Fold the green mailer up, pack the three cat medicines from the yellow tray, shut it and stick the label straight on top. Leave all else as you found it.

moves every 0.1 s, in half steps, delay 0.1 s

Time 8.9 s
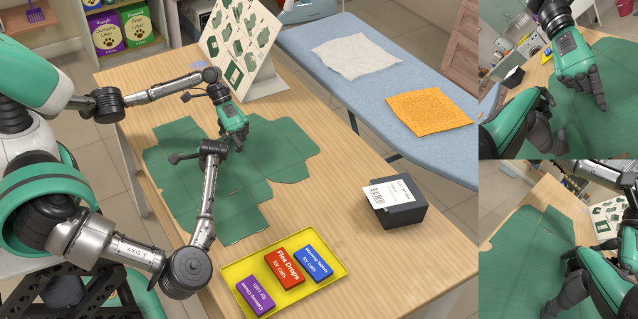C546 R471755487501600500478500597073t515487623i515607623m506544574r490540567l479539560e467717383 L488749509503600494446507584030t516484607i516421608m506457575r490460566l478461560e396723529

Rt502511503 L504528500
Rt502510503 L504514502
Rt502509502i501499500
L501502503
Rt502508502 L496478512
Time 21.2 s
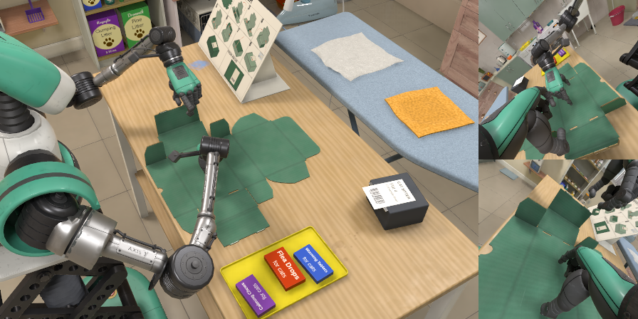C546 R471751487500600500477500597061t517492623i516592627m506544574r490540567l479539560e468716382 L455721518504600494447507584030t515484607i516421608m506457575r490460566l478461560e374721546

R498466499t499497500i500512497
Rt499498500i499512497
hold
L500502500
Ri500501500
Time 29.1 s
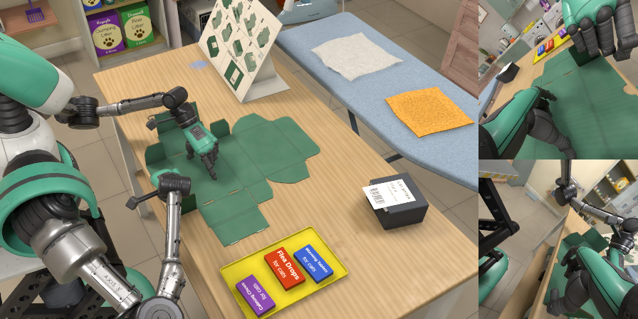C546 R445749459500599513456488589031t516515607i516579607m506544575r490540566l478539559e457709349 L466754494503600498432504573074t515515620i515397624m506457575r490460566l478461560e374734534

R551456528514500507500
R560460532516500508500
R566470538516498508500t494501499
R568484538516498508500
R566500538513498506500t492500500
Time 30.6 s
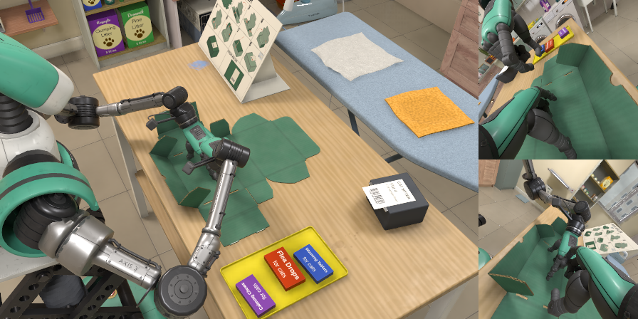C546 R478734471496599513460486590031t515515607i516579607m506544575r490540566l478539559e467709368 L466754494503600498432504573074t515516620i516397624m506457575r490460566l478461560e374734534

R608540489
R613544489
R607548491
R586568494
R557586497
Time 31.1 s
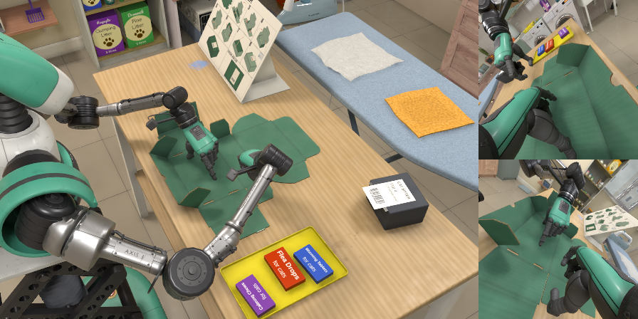C546 R504744467496600507460493591031t516515607i516579607m506544575r490540566l478539559e471708377 L466754494503600498432504573074t515516620i515397624m506457575r490460566l478461560e374733534

R528580498
R511556501
R504528502
hold
hold
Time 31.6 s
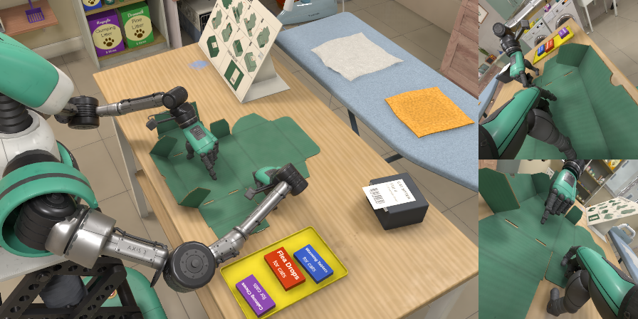C546 R512759467497600507460493592031t516516607i516579607m506544575r490540566l478539559e470712383 L466754494503600498432504573074t515515620i515397624m506457575r490460566l478461560e374733534

hold
R496508509
R492506516
R489506521
R489506521t501499500
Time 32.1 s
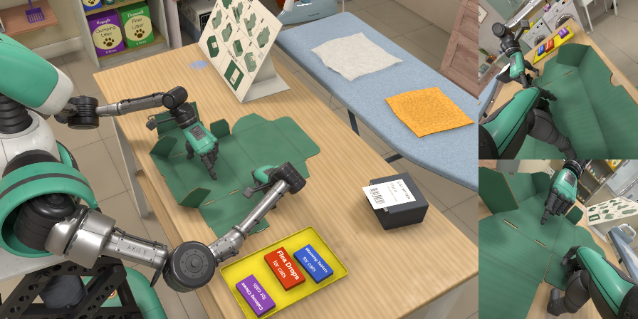C546 R511759468498600506460493592031t515516607i516579607m506544575r490540566l478539559e470712383 L466754494503600498432504573074t515515620i515397624m506457575r490460566l478461560e374733534

hold
R496506509t501500500
R496496507
R496484509
R495472511t501502500e507486495
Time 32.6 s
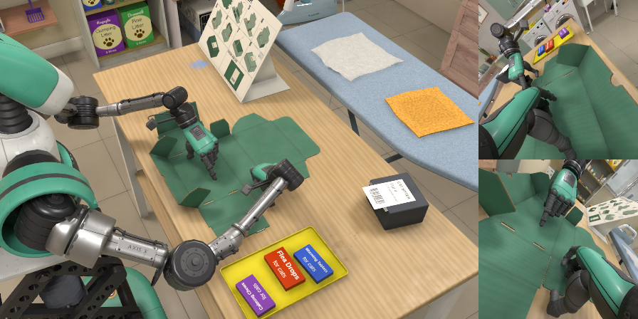C546 R510758469498600506460493592033t515514608i516579607m506544575r490540566l478539559e470712384 L466754494503600498432504573074t515516620i515397624m506457575r490460566l478461560e374733534

R494462513500502500500
R490456520
R487454527t501504498
R482456536
R476462544
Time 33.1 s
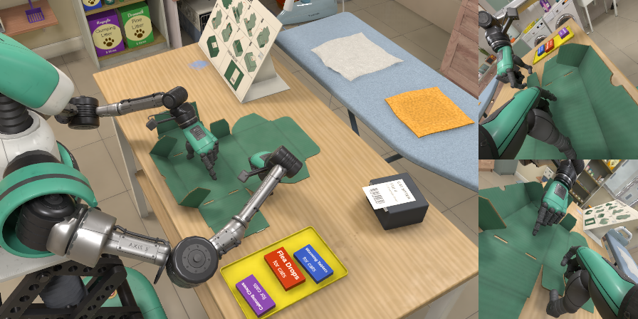C546 R509748472498600506461494592032t516514608i516579607m506544575r490540566l478539559e471708384 L466754494503600498432504573074t515516620i515397625m506457575r490460566l478461560e374734534

R472472551t501504498
R471482555
R470496556
R469504558t501499500
R470514556
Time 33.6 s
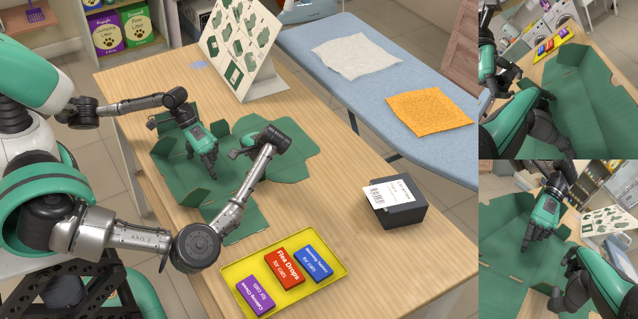C546 R502742484498600506461494592027t516519606i516579607m506544575r490540566l478539559e473707390 L466754494503600498432504573074t515516620i515397624m506457575r490460566l478461560e374734534

R473522554t501497501
R477528547t501497501
R479534541t501497501 Lt501500500
R486542529t501497500
R493548519502500501500t500498500
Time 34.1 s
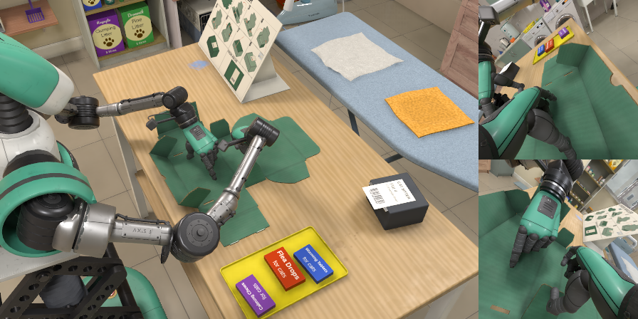C546 R496747496498600506461494592030t517516607i516579607m506544575r490540566l478539559e471709399 L466754494503600498432504573074t515516620i515397624m506457575r490460566l478461560e374734534

R498548508e494512504
R499542506 Lt499500500
R500528504
R501516503 Li501512503
Rt499499500
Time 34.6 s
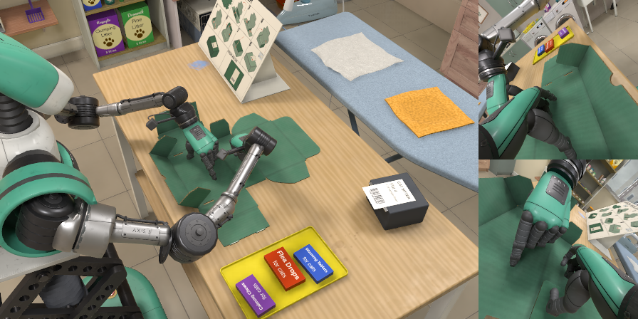C546 R495756497498600506461493592031t517515607i516579607m506544575r490540566l478539559e470712401 L466754494503600498432504573074t515515620i515397624m506457575r490460566l478461560e374734534

R502504501
R507482495
R513456482
R525434463
R530430444
R529434429t500501500
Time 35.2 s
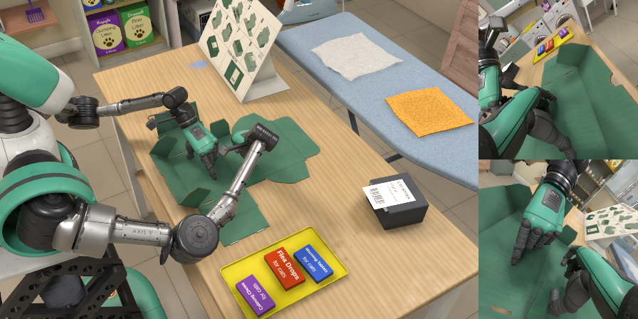C546 R497749494498600506461493592032t516514607i516579607m506544575r490540566l478539559e471710397 L466754494503600498432504573074t515515620i515397625m506457575r490460566l478461560e374734534

R520444420
R508474412e498490419
R501504404
R497524398
R495528397
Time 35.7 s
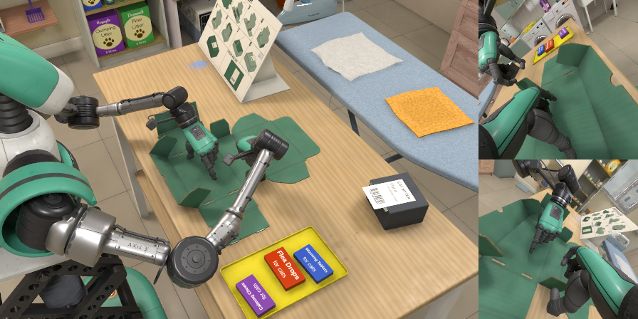C546 R500738473498600507461493592031t516515607i516579607m506544575r490540566l478539559e472706379 L466754494503600498432504573074t515515620i515397625m506457575r490460566l478461560e374733534

R497528398
R497526398
R497528398
R498536405
R500558433e473490451
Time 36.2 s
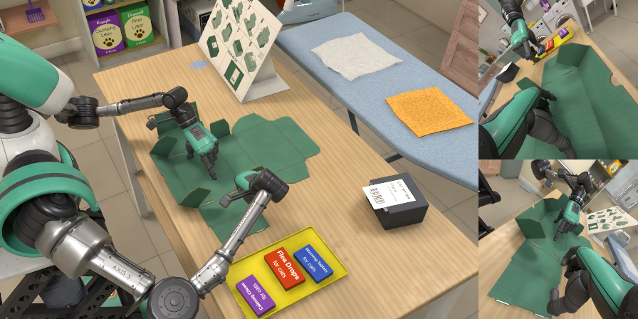C546 R499745447498600507461493592031t516515607i516579607m506544575r490540566l478539559e463706357 L466754494503600498432504573074t515515620i515397625m506457575r490460566l478461560e374733534

R500576464
R500570487 Lt501500500
R501548498
R504524502
hold
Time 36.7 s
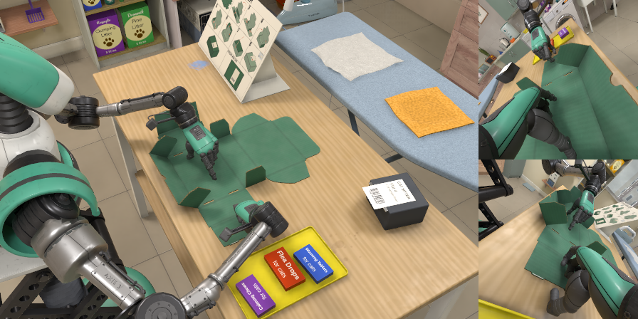C546 R498759437498600507461493592031t516516607i516579607m506544575r490540566l478539559e459706350 L466754494503600498432504573074t515515620i515397625m506457575r490460566l478461560e374734534

R501510503
hold
hold
R498508513t500499500
R494506521501498503500
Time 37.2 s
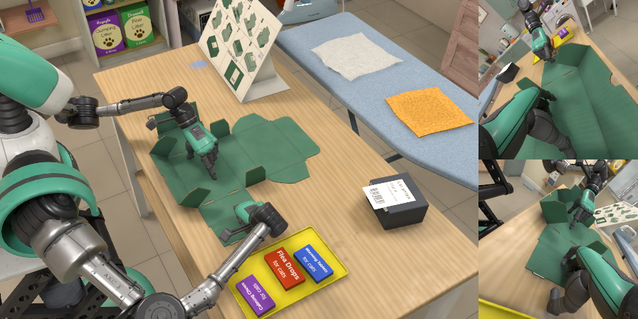C546 R498759436498600506461494592030t516516607i516579607m506544575r490540566l478539559e459706350 L466754494503600498432504573073t515515620i515397625m506457575r490460566l478461560e374734534

R491506527t500499500
R490506524
Li502512502
R495506511
R496496512
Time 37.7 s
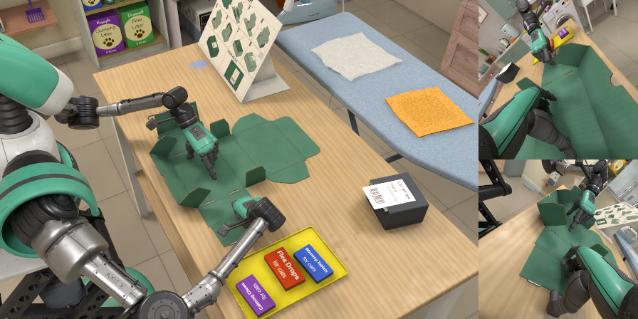C546 R497758440498600506461494592033t515514607i516579607m506544575r490540566l478539559e460707352 L466754494503600498432504573074t515516620i515398624m506457575r490460566l478461560e374734534

R495484511 Li502511503
R493470514t501503499
R491460518 Lt500500501i502511503
R487456527t501505498
R482456536 Lt499500500
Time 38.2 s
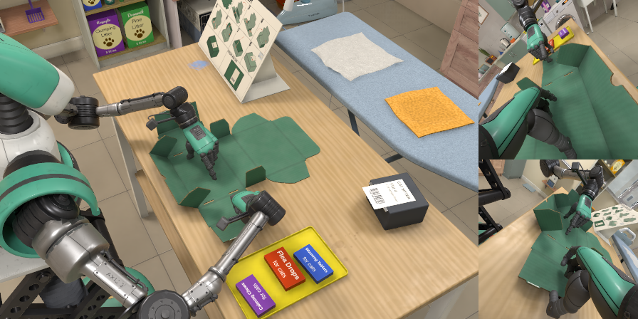C546 R496753441498600506461493592034t516512609i516579607m506544575r490540566l478539559e460706352 L466754494503600498432504573074t515516620i516398625m506457575r490460566l478461560e374734534

R476460544t500506497
R473466549t500507497
R471478553t500507497
R473492554t500506497
R474506552e512508526 Lt500499501
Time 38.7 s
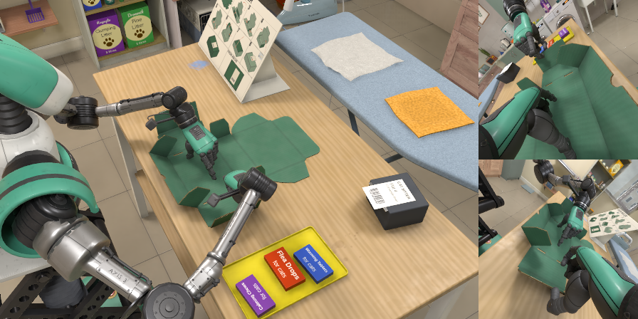C546 R491742450498600506460493592028t516518606i516579607m506544575r490540566l478539559e463705355 L466754494504600497432504573074t514517619i515398625m506457575r490460566l478461560e374734534

R479516543t500500499
R496532512507500504500t500497501
R513550482514500507500t500495502
R516564477518500509500t500492503 Lt501499500
R506556496520500510500t500492502
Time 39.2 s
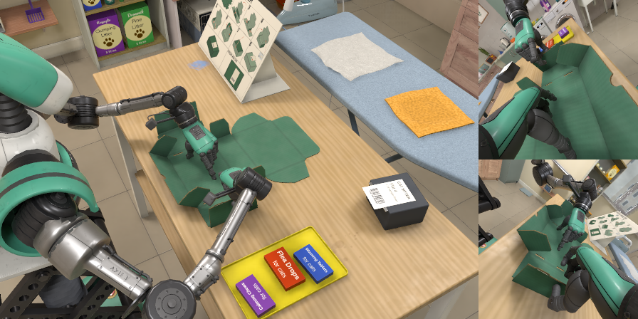C546 R489748454495599512460487591027t516519606i516579607m506544575r490540566l478539559e463707357 L466754494503600498432504573074t514516620i515397624m506457575r490460566l478461560e374734534

R499514511513500506500
R495480515t500497500
R493458519
R492458521
R489456526t500501499
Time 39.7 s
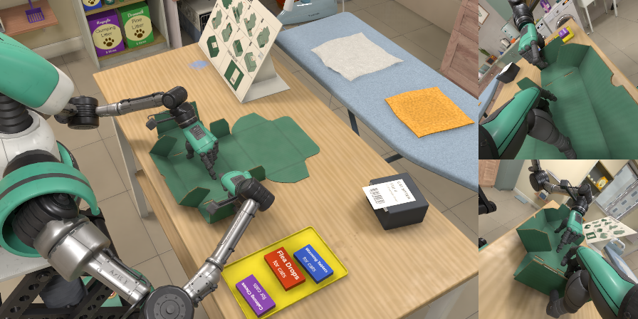C546 R488747456492598519461479590034t516513608i516579607m506544575r490540566l478539559e461710356 L466754494503600497432504573074t515517619i516398625m506457575r490460566l478461560e374734534

R486460529 Lt500499501
R488474523t500503499
R495492515t500504499
R498502508r500499500 Li501510502
Rt500505498
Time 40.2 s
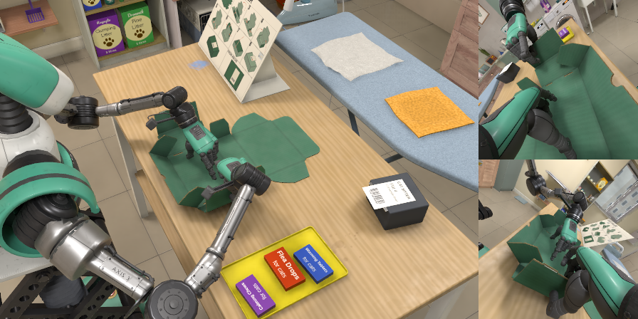C546 R486740460493598519461480590034t516512608i516579607m506544575r490541566l478539559e463708359 L466754494503600497432504573075t515517620i516398625m506457575r490460566l478461560e374734534

Rt500505498l501501500
R496502512499500502500t500506498
R487488527496500500500l501501501
R479476543490500497500t500506498r500498501l500500501
R475476550487500496500
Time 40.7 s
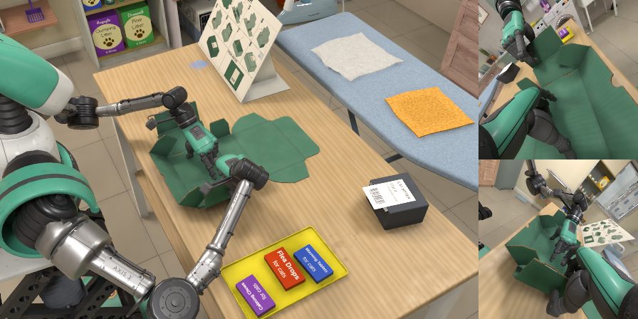C546 R485737462494598516460483590032t516515607i516579607m506544575r490541565l479540559e464708360 L466754494504600497432504573075t514517619i515399625m506457575r490460566l478461560e374734534

R480478539487500496500
R498466508490502497500e515476514
R515450479492502498500
R522440464t499501499
R525454481t499499500 Li501511503
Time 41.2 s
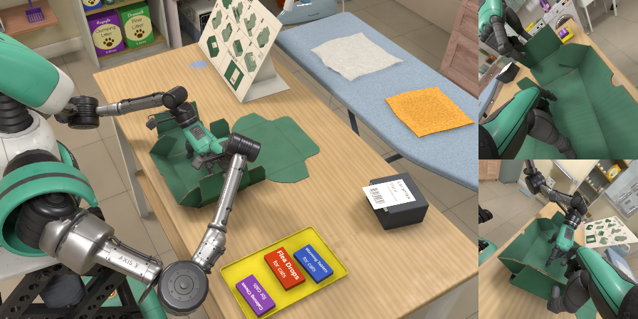C546 R484728464498600507460493591027t516519606i516579607m506544575r490539567l479539560e469704366 L466754494503600497432504573075t515517620i515398624m506457575r490460566l478461560e374734534

R545482527t500497501r500501500
R562508569
R569524590t500497501
R571530591501498498500
R569540586504496497500
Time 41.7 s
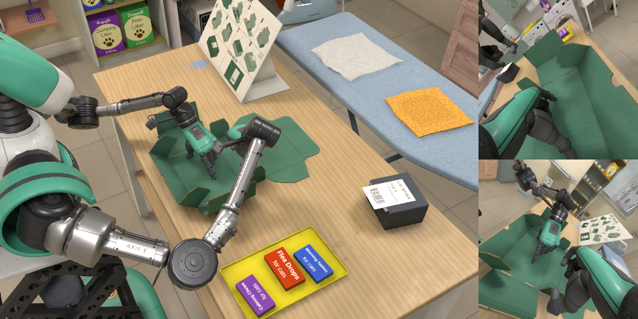C546 R496726475496600506460493591030t516516607i516579607m506544575r490540567l479539560e473702378 L466754494503600497432504573074t515517620i515398625m506457575r490460566l478461560e374734534

R564550581505496494500
R562560578507496495500
R557568569507494495500
R538580544504496496500
R515582519503498495500
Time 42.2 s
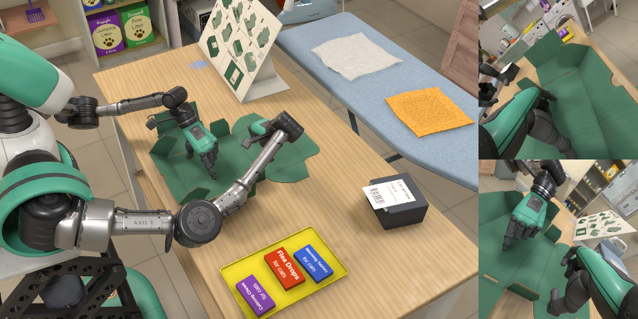C546 R511739493499599511456489589031t515515607i516579607m506544575r490540567l479539560e473702403 L466754494503600497432504573074t515517620i515398625m506457575r490460566l478461560e374734534

R488560496504500496500e495530475
R471524486507500495500
R463486479516498490500
R458466477522496487500
R449460472527496487500t505500500
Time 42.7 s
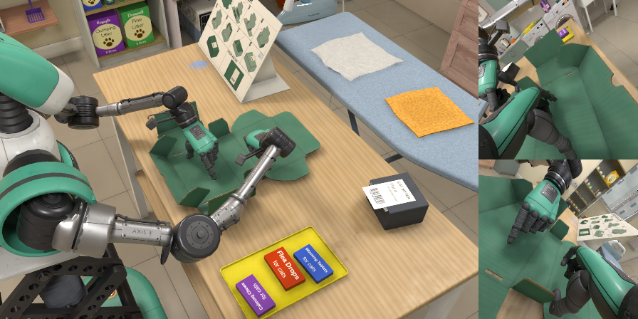C546 R506746492505598519454486587031t511516607i516579607m506544575r490540567l479539560e472708398 L466754494503600497432504573075t515517620i516398625m506457575r490460566l478461560e374734534

R440466468530496486500t507500500
R435476465531498487500t509499500
R433490464530498486500t510499500
R436506466524500487500t511499500e464518411
R443520471518500491500t510499500
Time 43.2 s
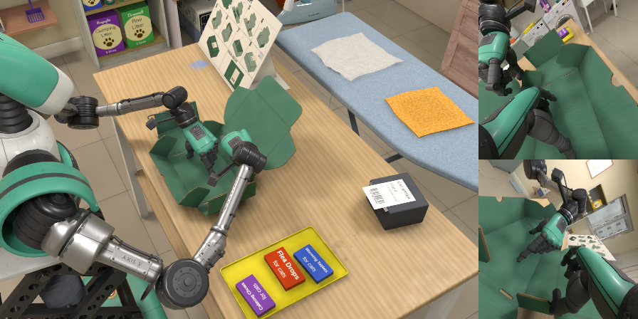C546 R492737485518589542448473581030t512516607i516579607m506544575r490540567l479539560e467715374 L466754494503600497432504573074t515517620i515398625m506457575r490460566l478461560e374734534

R453528477511498496500t509498500
R468530484506496501500
R487524494t505498500
hold
Rt501499500
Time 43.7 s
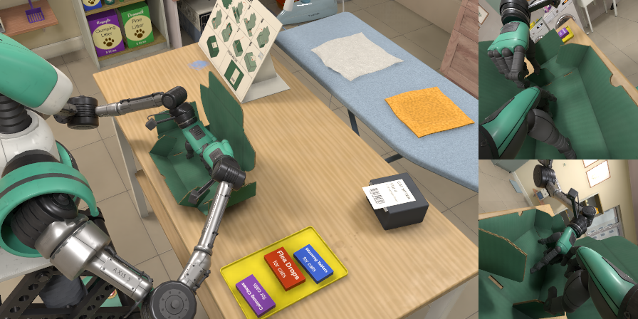C546 R483740480521585548445470578031t521515607i516579607m506544575r490540567l479539560e461716362 L466754494503600498432504573074t514517620i515398625m506457575r490460566l478461560e374733534

Rt500499500
Rt499499500
Rt498499500
Rt497499500
Rt497499500 L497514505i502511502
R507512504 L496498504
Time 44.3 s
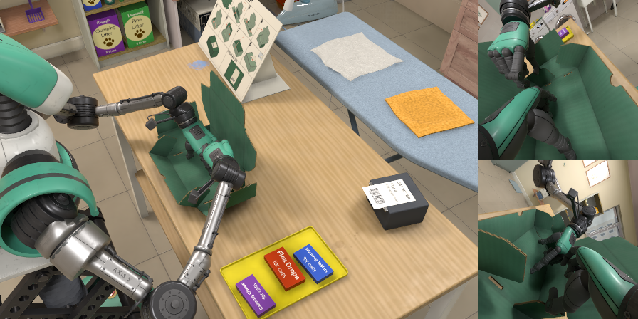C546 R483740480521585548446470578031t518515607i516579607m506544575r490540567l479539560e461716362 L466754494503600498432504573074t514517620i515398625m506457575r490460566l478461560e374733534

Rt499499500 L483488498t501499500
L468480493t501499501i502509502
L461462489t501497503i501501501
L466448487t500497503i499490498
L479456492i498487497
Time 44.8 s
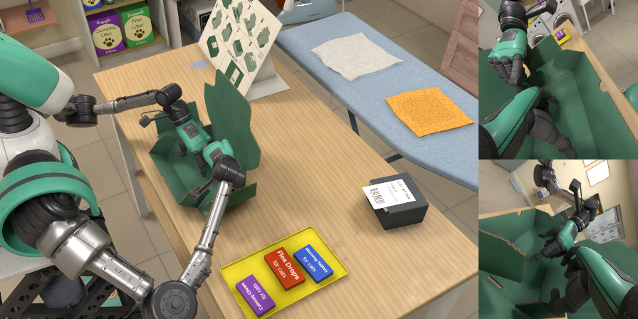C546 R483739480521585547446470578031t515515607i516579607m506544575r490540567l479539560e461716362 L460749493501600500432501573067t515514621i517408627m506457575r490460566l478461560e372733536

Li498489497
L500498500
hold
Rt502499500
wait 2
L505502503
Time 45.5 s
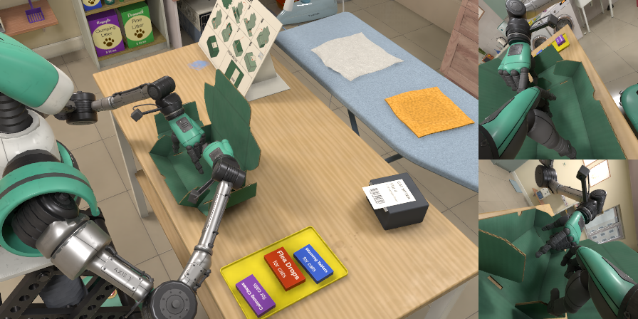C546 R483739480521585547446470578031t515515607i516579607m506544575r490540567l479539560e461716362 L457744492500600500432500573072t515512623i515394624m506457575r490460566l478461560e372732537

hold
hold
Rt502499500
hold
hold
Rt502499500 Lt503485501i507500500m499504503r500503504l502502504
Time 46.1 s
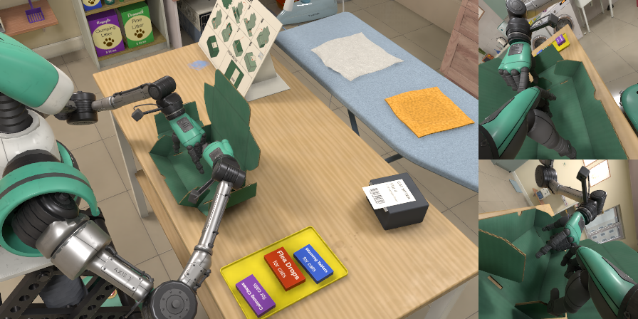C546 R483739480521585547446470578031t516515607i516579607m506544575r490540567l479539560e461716362 L457744492500600500432500573072t515512623i515394624m506457575r490460566l478461560e372732537

Lt504476503i507508503m499499508r499498509l501499508
Lt504469502i506519505m499496511r499498510l500499508
Lt503475500i504520504m500495511r499497510l500499507
Li502520502m500496510r499496510l501500505
Li500520501m500498508r499495510l501501505
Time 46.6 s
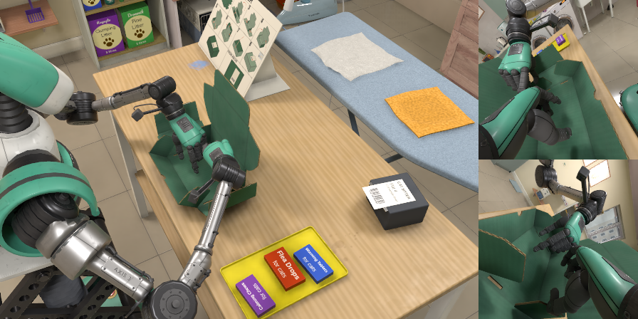C546 R483739480521585547446470578031t516515607i516579607m506544575r490540567l479539560e461716362 L457744492500600500432500573030t520479626i523414629m505454587r489458578l479461569e372732537

Li499520499m500498507r500495509l501501504
Li498519498m500499506r500497507l500501504
Li498517497m500499506r500499506l500501505
Li498515496m500500506r500500505l500500505
Li499511496m499499505r500500505l501500505
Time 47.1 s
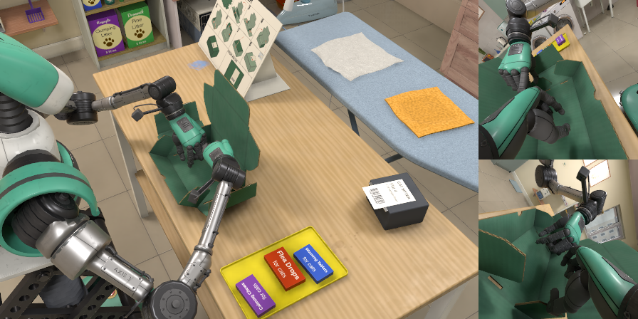C546 R483739480521585547446470578031t516515607i516579607m506544575r490540567l479539560e461716362 L457744492500600500432500573012t520475625i522442627m505452598r489453591l480462577e372732537

Lm499499505r500499505l501500505
Li500504498m500499506r500499505l500500505
L504484502i500504497m500499505r500499505l500500505
L504452502m500498505r500499505l500499505
L496428504i500503497m500498505r500499505l500499505
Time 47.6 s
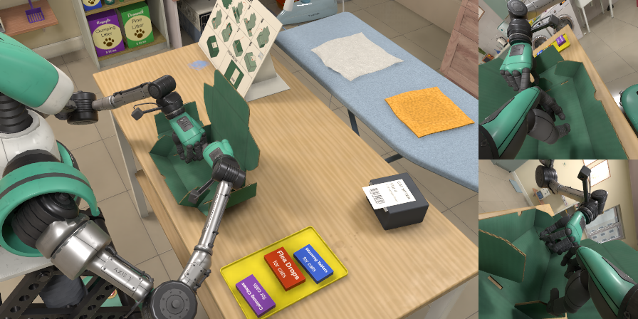C546 R483739480521585547446470578031t516515607i516579607m506544575r490540567l479539560e461716362 L457742492500600500432500573007t520475625i521454622m505451607r489452599l481462585e373731537

L484426510500498500500i499504497m500498505r500498505l500499505
L465444521498496499500i499504496m500498505r500498505l499498505
L448466528498496499500i499504496m500498505r500498505l499498505
L437486533498496499500i500503496m500497505r500498505l499498505
L433494536498494499500i500503496m500497505r500497505l499498504e428504518
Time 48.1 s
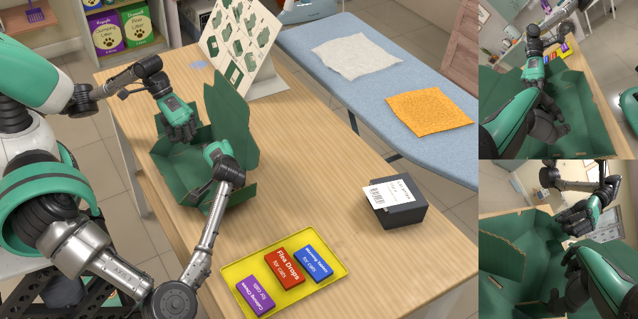C546 R483739480521585547446470578031t516515607i516579607m506544575r490540567l479539560e461716362 L449728496501600500430501572006t520475625i520460616m505447615r489449608l480460593e372727541

L447496530i500503496m500497505r500497505l499498504
Li500503496m500496505r499496505l499497504
L497500505i500503495m499496505r499496505l499497504
L504502500i500503495m499496504r499496504
Li500502495r500496504l500499502
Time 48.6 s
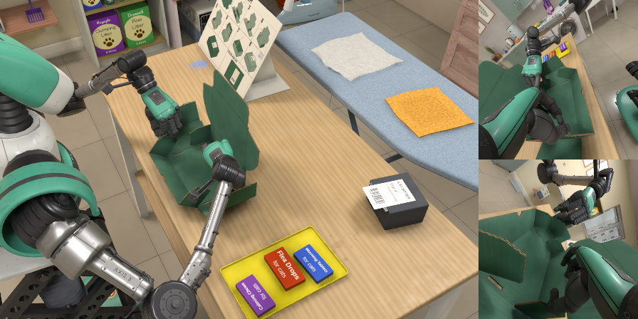C546 R483739480521585547446470578031t516515607i516579607m506544575r490540567l479539560e461716362 L440727500502600499429502570007t520475625i520465609m504441624r488444616l478456600e361728544

Li500502495r500496504
L497504510i500502495r500496504
Rt500499500 L487516531i500502495
L481530542i499502495
L485548530i499502495
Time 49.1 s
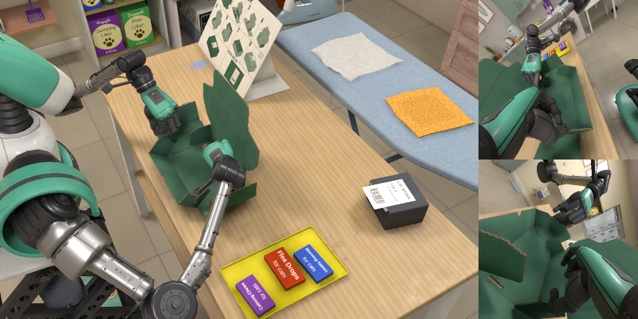C546 R483739480521585547446470578031t516515607i516579607m506544575r490540567l479539560e461716362 L438729504502600499429502570007t520475625i520467602m504439625r488438622l478455601e358728545

L492554512i500501495
L501550503
L513536504i500501497
L532520512i500501498
L545510518
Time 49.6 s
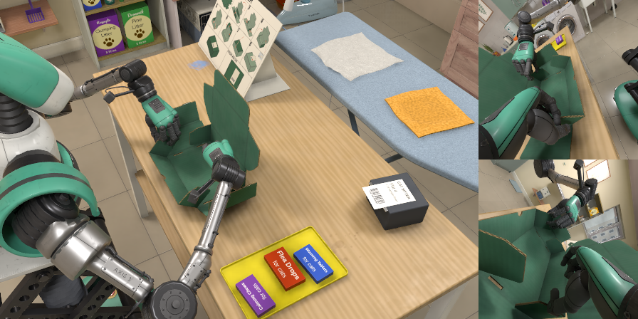C546 R483739480521585547446470578031t516515607i516579607m506544575r490540567l479539560e461716362 L438740507502600499429502570007t520476625i519468596m504439625r488438622l478455601e349729543

L551512523i500501499
L549516522
L546520521
L540526518
L535530515i499499501
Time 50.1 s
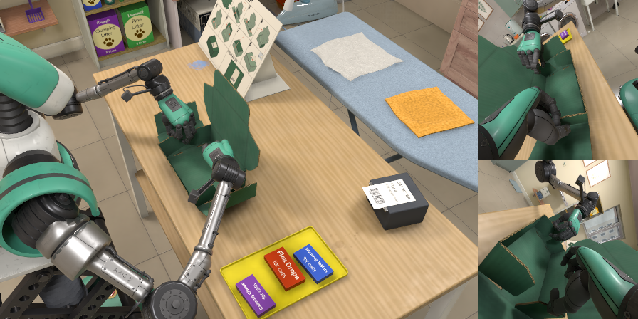C546 R483739480521585547446470578031t515515607i516579607m506544575r490540567l479539560e461716362 L449742511502600499429502570007t520476625i519469594m504439625r488438622l478455601e358730543

Rt502500500 L528530512i499499502
L516522508i500498504
L508518506i501498504l496496502
Rt502499501 Li502498505l492493504
Li502497505l490491506
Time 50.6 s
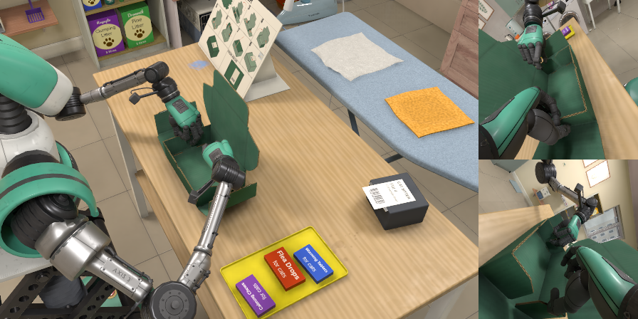C546 R483740480521585548445470578030t516516607i516579607m506544575r490540567l479539560e461716362 L453745513503600499429503570007t520476625i519469595m504439625r488438622l484458598e361730542

Li501497505l489490507
Ll488489507
Li499497504l488489506
Li498498503l490490506
Li498498502r500502499l491492505
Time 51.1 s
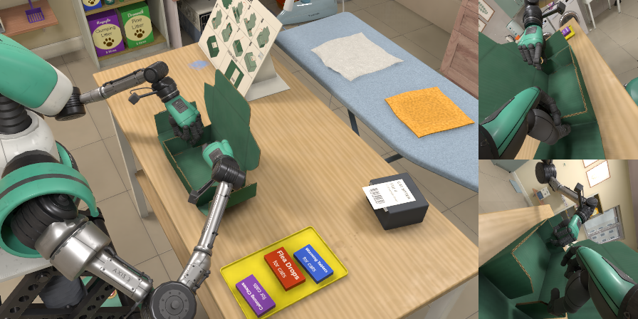C546 R483739480521585548445470578031t515516607i516579607m506544575r490540567l479539560e461716362 L453744513504600500429503570007t520476625i520468596m504439625r487435622l483452602e361730542

Rt504499500 Li498499501m501500500r500505498l493495504
Li499500500r500508497l493499503
Li501501500m501502499r501511496l494501501
Li502501500r501513496l494502500
Rt502499500 Lm500501500r501511496l493501500
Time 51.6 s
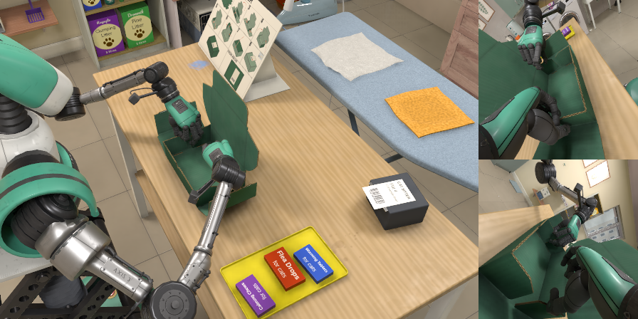C546 R483739480521585548445470578031t517516607i516579607m506544575r490540567l479539560e461716362 L453745513504600499429503570007t520476625i518469595m505440625r487439621l484455601e361730542

Li503500501m499499500r501507498l492497502
Li502499502r501501500l490493504
Li502498503r500494502l490492505
Li500498504r500487504l490490507
Rt502498500 L504520504i498497505r499485503l491488507
